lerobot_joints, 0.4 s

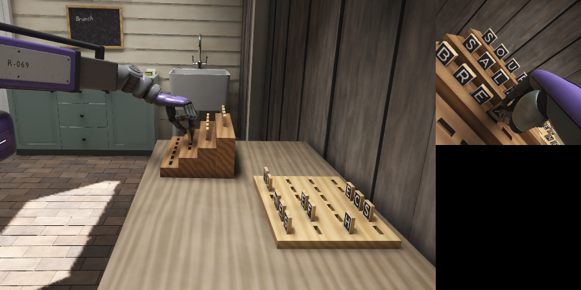R joints -64 81 123 -58 -64 73, 483 542 106, 35 -13 -93, 93 14 33, 4, tips 16 39 122, 22 59 122, 3 56 124, -9 31 78, -18 32 70. Torso joints 658. Base. Camera 526 -543 382, 5 96 -29, 100 -4 3
{"j1.pos": -64.1, "j2.pos": 80.5, "j3.pos": 123.4, "j4.pos": -58.2, "j5.pos": -64.2, "j6.pos": 73.5, "grip.pos": 4, "thumb_x.pos": 15.7, "thumb_y.pos": 38.8, "thumb_z.pos": 121.7, "index_x.pos": 21.6, "index_y.pos": 58.8, "index_z.pos": 121.8, "middle_x.pos": 3.4, "middle_y.pos": 56.2, "middle_z.pos": 123.8, "ring_x.pos": -8.8, "ring_y.pos": 31.3, "ring_z.pos": 78.0, "little_x.pos": -18.2, "little_y.pos": 32.2, "little_z.pos": 70.2, "t1.pos": 657.9, "forward.pos": 0.0, "left.pos": 0.0, "turn_left.pos": 0.0}

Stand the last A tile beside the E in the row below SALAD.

{"j1.pos": -64.6, "j2.pos": 80.2, "j3.pos": 124.5, "j4.pos": -58.5, "j5.pos": -64.3, "j6.pos": 73.9, "grip.pos": 0, "thumb_x.pos": 15.4, "thumb_y.pos": 48.1, "thumb_z.pos": 118.1, "index_x.pos": 21.2, "index_y.pos": 55.7, "index_z.pos": 121.2, "middle_x.pos": 3.8, "middle_y.pos": 51.1, "middle_z.pos": 121.7, "ring_x.pos": -8.9, "ring_y.pos": 31.2, "ring_z.pos": 76.9, "little_x.pos": -17.9, "little_y.pos": 32.5, "little_z.pos": 70.9, "t1.pos": 657.9, "forward.pos": -0.1, "left.pos": 0.0, "turn_left.pos": 0.0}
